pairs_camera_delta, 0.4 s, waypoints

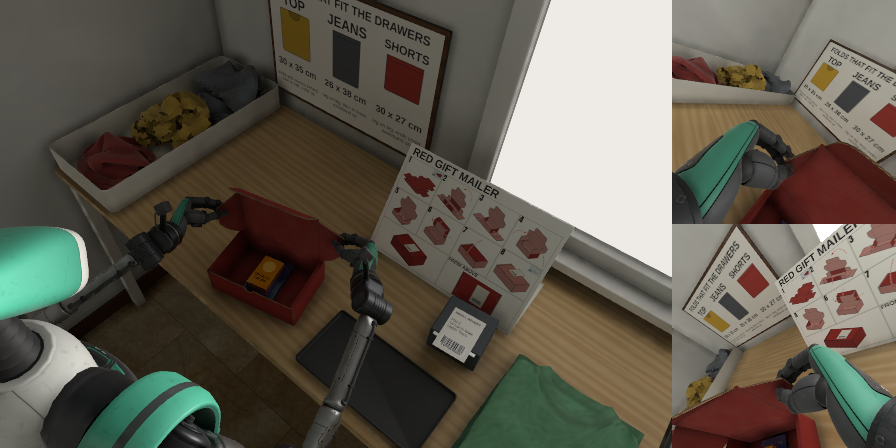R 5 42 1149, -70 -31 64, 70 -42 57, 0, tips 14 41 124, 23 53 125, 6 56 126, -10 40 64, -21 39 58. L -274 -31 1205, 83 -3 56, 43 67 -60, 0, tips 15 -41 124, 24 -54 126, 6 -53 124, -10 -40 62, -21 -40 56. Base. Camera 1854, 1 -65 -76

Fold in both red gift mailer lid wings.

R: position x=-16 y=+16 z=-11 rotation rx=-0.2 ry=+11.4 rz=+7.6 thumb thumb_x=+3 thumb_y=+19 thumb_z=-7 index index_x=-2 index_y=-7 index_z=-3 middle middle_x=-1 middle_y=-12 middle_z=-6 ring ring_x=+0 ring_y=+0 ring_z=-4 little little_x=+1 little_y=+0 little_z=-3 | L: position x=+6 y=+12 z=-6 rotation rx=+1.0 ry=-6.5 rz=-3.9 thumb thumb_x=+2 thumb_y=-21 thumb_z=-9 index index_x=-3 index_y=+10 index_z=-4 middle middle_x=+0 middle_y=+7 middle_z=-3 ring ring_x=+0 ring_y=+0 ring_z=-4 little little_x=+0 little_y=-1 little_z=-3 | base forward=+0 left=+0 turn_left=+0.0
